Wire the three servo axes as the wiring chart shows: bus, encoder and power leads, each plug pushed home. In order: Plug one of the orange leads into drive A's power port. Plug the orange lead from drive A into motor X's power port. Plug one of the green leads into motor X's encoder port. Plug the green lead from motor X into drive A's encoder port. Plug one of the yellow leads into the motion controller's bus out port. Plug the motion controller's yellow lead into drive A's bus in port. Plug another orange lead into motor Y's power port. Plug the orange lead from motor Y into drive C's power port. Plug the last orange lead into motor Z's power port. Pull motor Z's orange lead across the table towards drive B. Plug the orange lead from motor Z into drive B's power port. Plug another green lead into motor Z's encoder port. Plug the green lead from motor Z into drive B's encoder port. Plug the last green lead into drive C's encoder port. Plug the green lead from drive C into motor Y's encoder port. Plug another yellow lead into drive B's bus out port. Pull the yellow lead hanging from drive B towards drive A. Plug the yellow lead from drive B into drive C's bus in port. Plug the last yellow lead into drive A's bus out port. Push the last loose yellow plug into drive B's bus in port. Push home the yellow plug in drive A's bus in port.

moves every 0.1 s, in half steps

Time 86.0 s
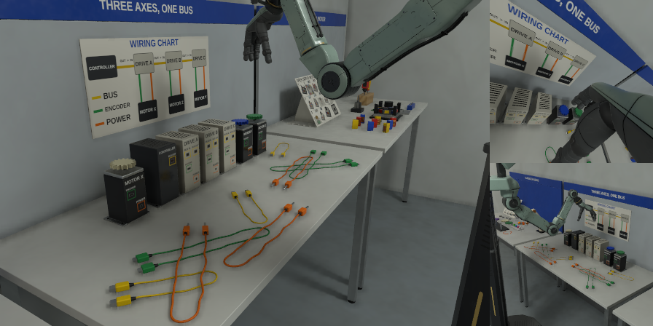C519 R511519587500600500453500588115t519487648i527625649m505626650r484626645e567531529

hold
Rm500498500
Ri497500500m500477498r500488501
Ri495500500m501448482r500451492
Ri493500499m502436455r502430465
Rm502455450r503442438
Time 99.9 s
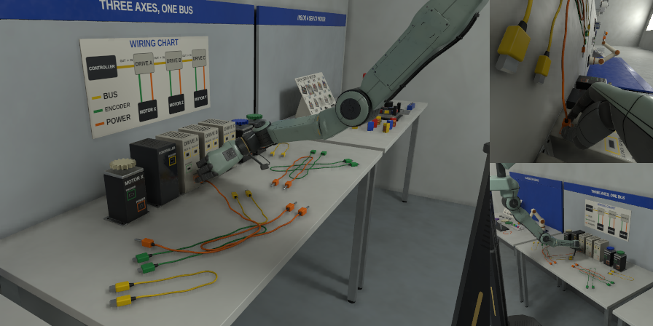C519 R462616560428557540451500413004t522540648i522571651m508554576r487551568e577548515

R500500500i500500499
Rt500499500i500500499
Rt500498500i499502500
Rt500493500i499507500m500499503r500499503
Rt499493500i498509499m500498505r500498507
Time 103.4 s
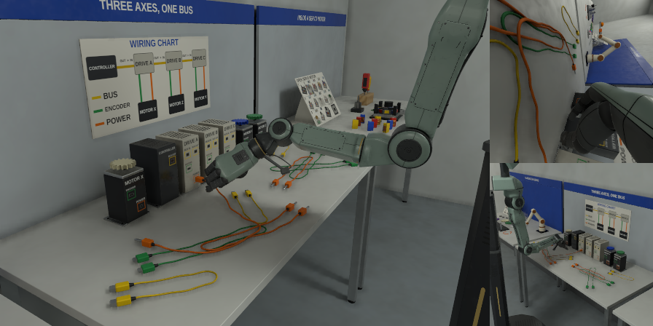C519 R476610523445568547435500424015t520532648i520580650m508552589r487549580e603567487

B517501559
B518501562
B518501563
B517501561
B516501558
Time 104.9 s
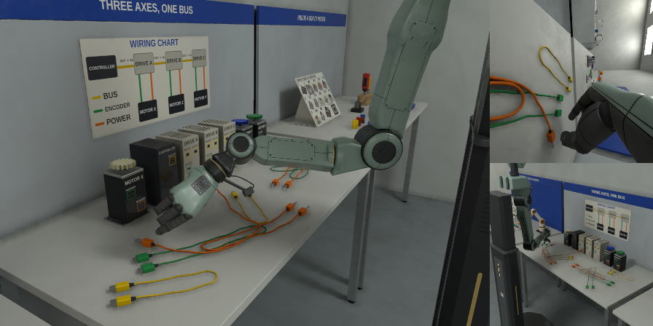C519 R452610463430568519473500404015t520532648i520580650m508552589r487549580e583567484

R488496498499506497500
R474492495499512496500
R460494492498516495500
R453500489498520495500
R455508490498520495500
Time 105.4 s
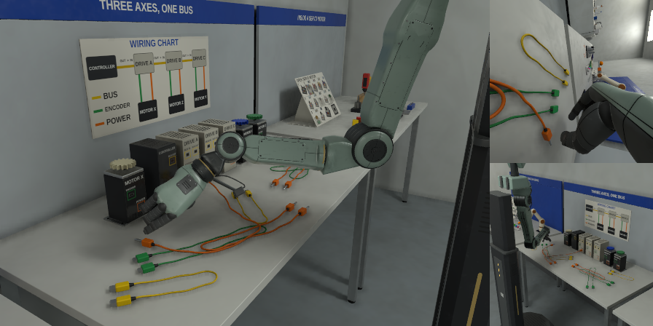C519 R444610461435571527462500408015t520532648i520580650m508552589r487549580e575565483

R465518491498516495500
R481522495499510497500
R492522499
R500514500
R500504500500500500500
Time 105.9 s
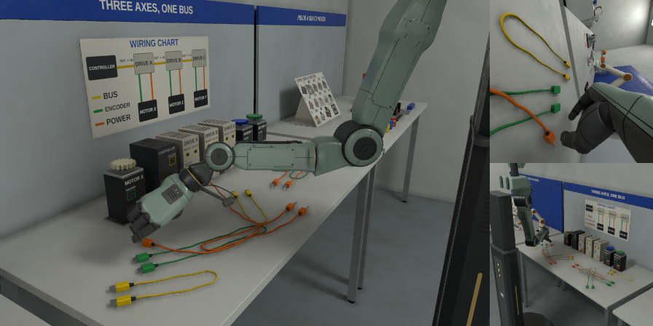C519 R439615461439573531454500411015t520532648i520580650m508552589r487549580e569564481

hold
R500500500
R501500503
R502500511
R504502523
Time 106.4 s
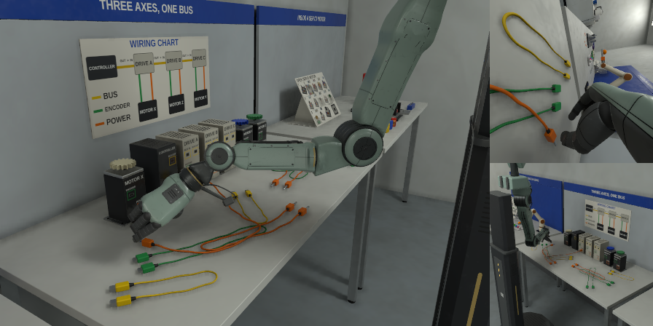C519 R439615462440573531454500411015t520532648i520580650m508552589r487549580e569564481

R504514529
R503526527500498500500
R502532518
R501532509
R501524503
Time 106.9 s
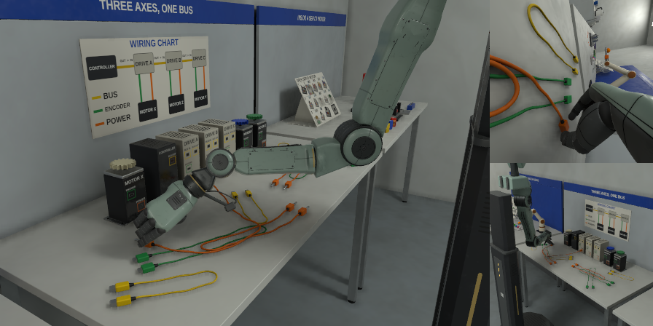C519 R440622467439573531455500411015t520532648i520580650m508552589r487549580e570564483

R502516501
hold
R500502500
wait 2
Ri500499500
Rt500504500i501496500
Ri501495500
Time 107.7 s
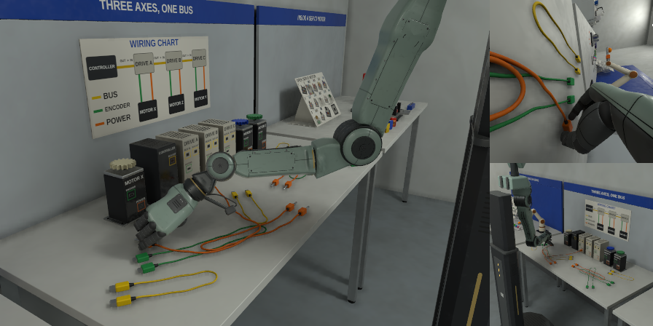C519 R440624467439573531455500411015t520532648i520580650m508552589r487549580e569564483

Ri500495500
Rt499503500i500496500
Rt499503500i500496500
Rt500503500i501495500
Rt500503500i500495500
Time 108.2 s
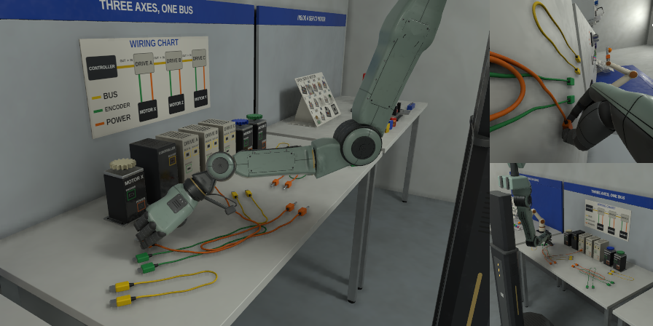C519 R440624467439573531455500411006t519538648i521573650m508552589r487549580e569564483

Ri500497499
Rt501509498i501492497m500500497r500500498
Rt502515495i503486494m500499496r500500496
Rt502517494i503484494
Rt502517494i503484494m500500496r500500496
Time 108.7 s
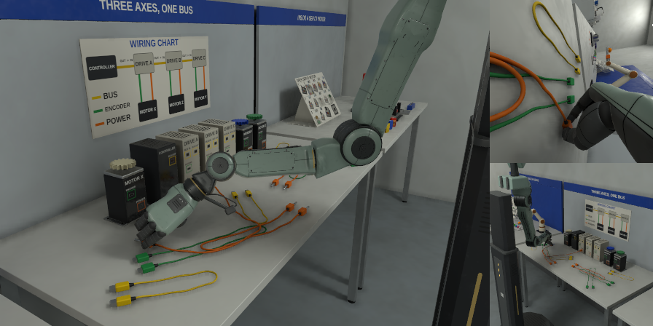C519 R440624467439573531455500411002t519540648i522570650m508552586r487549576e569564483

Rt502517495m500500496r500500497
Rm500500496r500500497
Rt502516495m500500496r500501497
hold
Rm500500496r500501497
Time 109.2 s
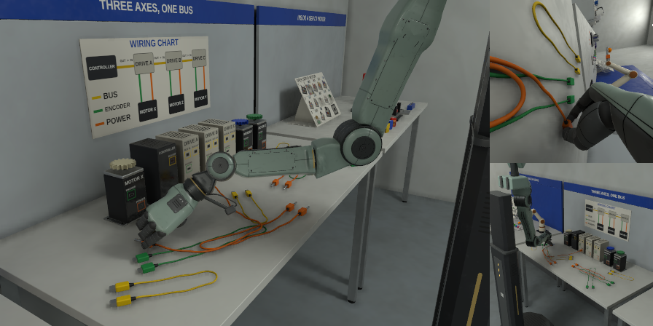C519 R440624467439573531455500411002t519540648i522570650m508552580r487549571e569564483

hold
Rm500501497r500501497
R500498500
R500488500
R501474503
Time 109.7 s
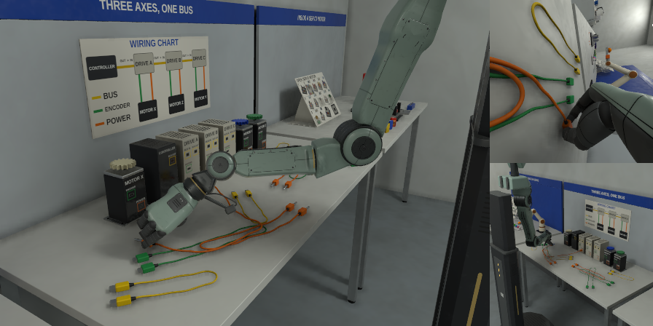C519 R440623467439573531455500411003t519540648i522570650m508553576r487551568e570564483

R504458512
R507448522500502500500
R512444543500504500500
R516450561500506500500
R516470578500508500500
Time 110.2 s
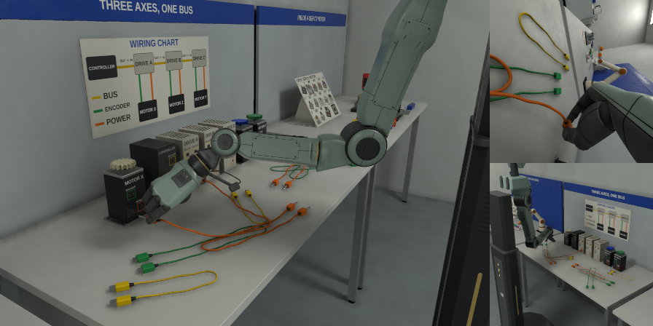C519 R442610474440573532453500412003t519540648i522570650m508553576r487551568e574565485

R513496586502508501500
R502518575502506501500t504517495m500501500r500501499
R492528563500504500500
R483530547500504500500
R480528531
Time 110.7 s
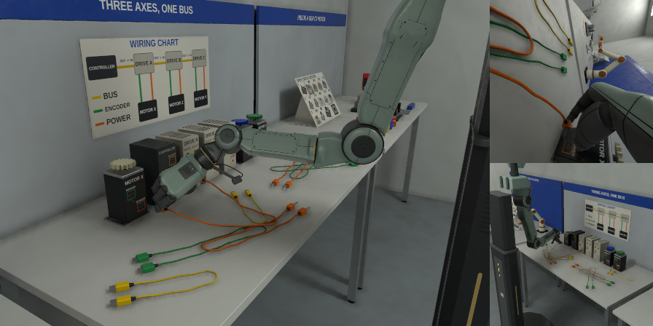C519 R443612495441573535449500414003t520540648i522570650m508554576r487552567e573565489

R482520521
R485512512
R492506505
hold
hold
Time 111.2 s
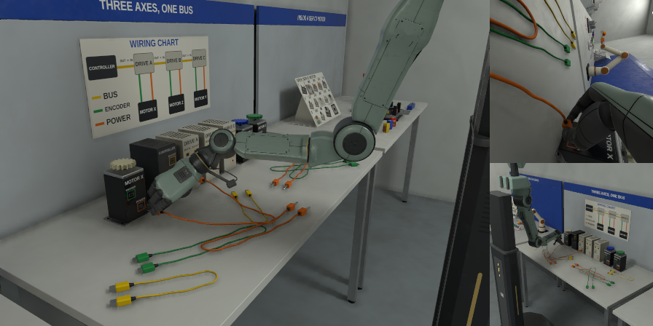C519 R439616499441573535448500415003t520540648i522570650m508554576r487552567e569564490

hold
R495500502502502501500
R487500506502504501500
R485500507500504500500
R487500506
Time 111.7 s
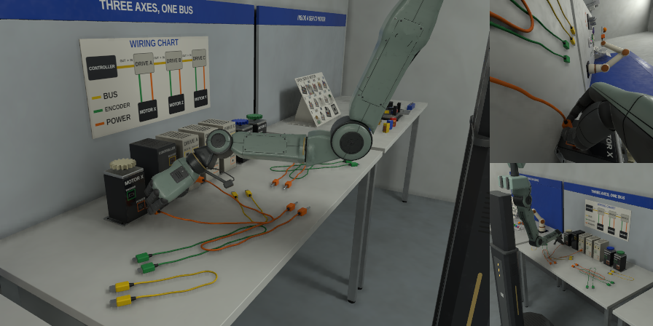C519 R437617500442573537446500416003t520540648i522570650m508554576r487552567e567563491

R489498507
R492498505
R493500506
R494500504
hold
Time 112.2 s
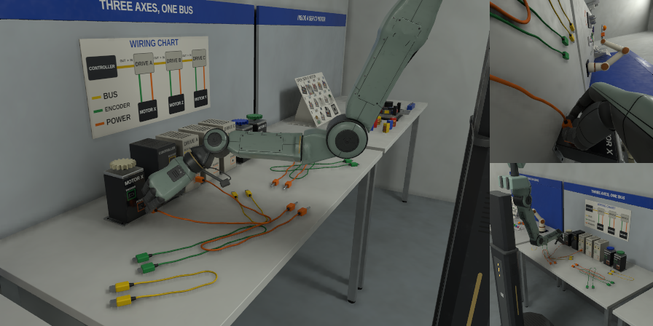C519 R434616501442572537446500416003t520540648i522570650m508554576r487552567e565562491

hold
R500500500
hold
Rt503521493i502480493r500500501
R494500504t505532487i505470486
R488500509t505535485i506466484
R488500510i507466483
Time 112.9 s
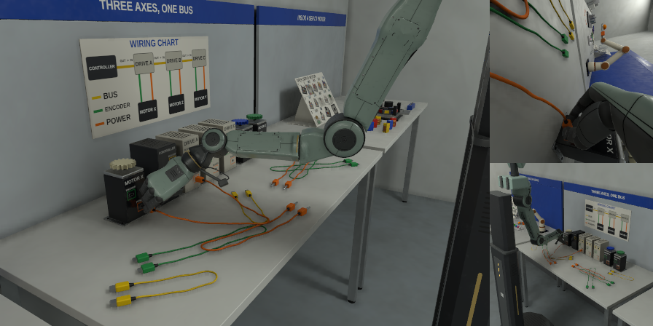C519 R433617502442573537446500416002t520541648i522570650m508554576r486552568e563561492

R488498510
R485498512
R483498513
R483498513
R482498515501502503500
